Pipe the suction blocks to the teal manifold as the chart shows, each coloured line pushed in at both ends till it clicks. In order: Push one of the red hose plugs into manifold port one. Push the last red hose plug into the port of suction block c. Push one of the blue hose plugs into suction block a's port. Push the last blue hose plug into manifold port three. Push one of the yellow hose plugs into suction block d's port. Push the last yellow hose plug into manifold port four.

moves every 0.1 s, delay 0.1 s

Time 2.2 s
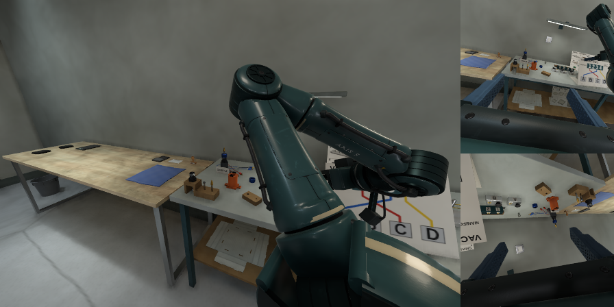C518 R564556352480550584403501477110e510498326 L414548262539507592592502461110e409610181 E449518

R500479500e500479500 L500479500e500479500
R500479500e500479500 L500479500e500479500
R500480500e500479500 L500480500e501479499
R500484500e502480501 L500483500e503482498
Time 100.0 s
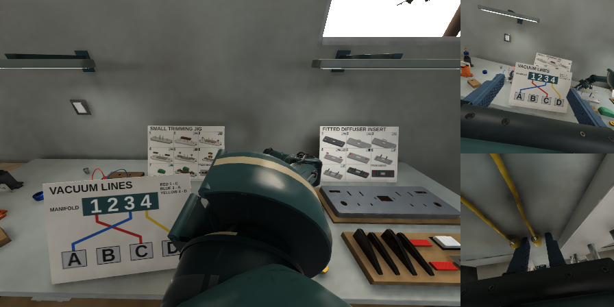C531 R513643401437577491514500401020e553570337 L407545218490507599599502510110e443606144 E421532

hold
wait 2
R499499500
R499493500
R500485500
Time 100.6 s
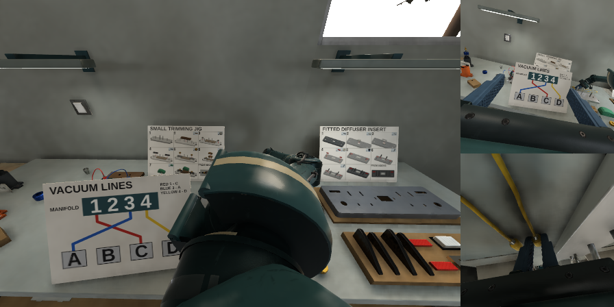C531 R513643401437577491514500401015e553570337 L407545218490507599599502510110e443606144 E421532

R501473500498502500500
R500462499495504499500
R497453499490509498500
R493450499485515498500
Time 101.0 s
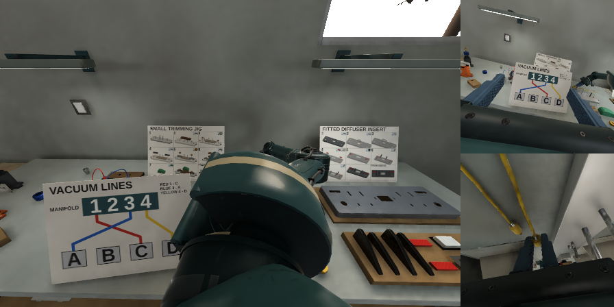C531 R513630401437577490509495401015e558561336 L407545218490507599599503510110e443606144 E421532

R487453498481520497500e505467503
R480458498478522496500
R471464498476524496500
R464471499475524496500
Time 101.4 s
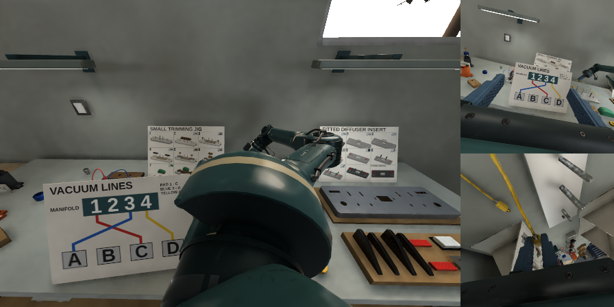C531 R507611400438577487479468408015e558548338 L407545218490507599599502510110e443606144 E421532

R458478499475524496500
R453484498475525496500
R451489497476525495500
R450493496476525495500
